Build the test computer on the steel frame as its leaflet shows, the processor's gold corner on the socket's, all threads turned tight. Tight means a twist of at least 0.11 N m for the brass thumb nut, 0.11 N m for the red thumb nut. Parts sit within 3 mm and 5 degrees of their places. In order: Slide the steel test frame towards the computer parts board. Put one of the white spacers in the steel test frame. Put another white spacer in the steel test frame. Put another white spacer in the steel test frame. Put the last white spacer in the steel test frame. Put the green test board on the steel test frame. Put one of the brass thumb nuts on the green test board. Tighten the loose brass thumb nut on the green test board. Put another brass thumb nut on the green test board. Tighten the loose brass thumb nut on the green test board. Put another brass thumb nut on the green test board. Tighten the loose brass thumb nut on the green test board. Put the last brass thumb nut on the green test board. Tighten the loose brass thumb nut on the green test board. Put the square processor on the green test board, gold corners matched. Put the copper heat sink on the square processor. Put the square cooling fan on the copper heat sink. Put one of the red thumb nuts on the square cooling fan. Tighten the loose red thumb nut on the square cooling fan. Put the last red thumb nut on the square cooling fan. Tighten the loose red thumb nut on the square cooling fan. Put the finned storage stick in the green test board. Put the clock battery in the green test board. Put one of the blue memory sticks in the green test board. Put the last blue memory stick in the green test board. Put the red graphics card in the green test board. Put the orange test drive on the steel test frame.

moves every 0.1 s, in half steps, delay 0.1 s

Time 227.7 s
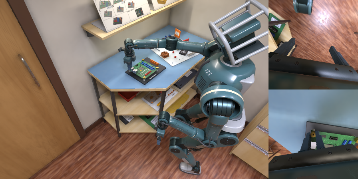C547 R486715504500600500545500589015e561663509 L538762384501600500469501405110e605733364

R500500500500550498500
R500500500500550498500
R500500500500550500500
R500500500500548500500
R500500500500538500500
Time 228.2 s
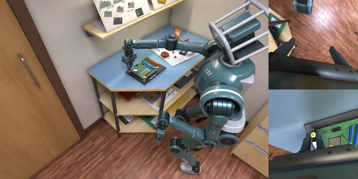C547 R486715504501600500577500564015e561663509 L538762384501600500469501405110e605733364

R500500500500520500500
hold
hold
R500500502500500500510
R500500502500500500508
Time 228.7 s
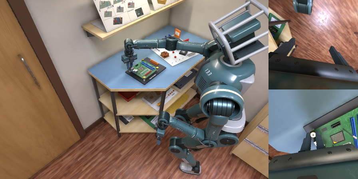C547 R486715504501600499586500550015e561663509 L538762384501600500469501405110e605733364

hold
hold
R500500498500494500500
R500500498500460500500
R500500498500422500500
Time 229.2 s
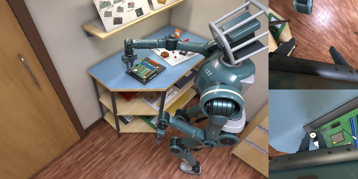C547 R486715504501600499586500551023e561663509 L538762384501600500469501405110e605733364

R500500500500404500500
R500500500500408500500
R500500500500440500500
hold
hold
